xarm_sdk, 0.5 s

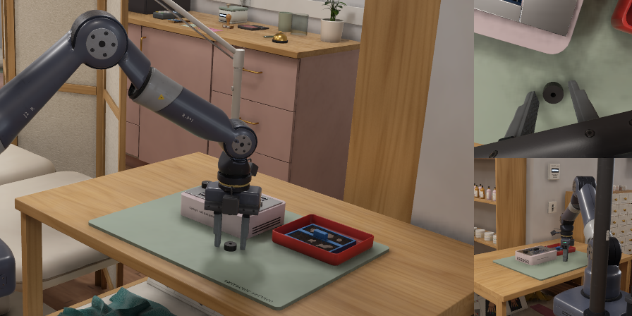R 564 -246 25, 1 0 -100, 65 -76 0, 42. Camera -476 -1352 688, 65 69 -30, 74 -67 6
arm.set_servo_cartesian([564.4, -246.5, 25.5, 179.9, -0.5, 40.2])
arm.set_gripper_position(326)

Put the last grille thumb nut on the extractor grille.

arm.set_servo_cartesian([564.2, -246.4, 23.0, 179.9, -0.5, 40.2])
arm.set_gripper_position(22)
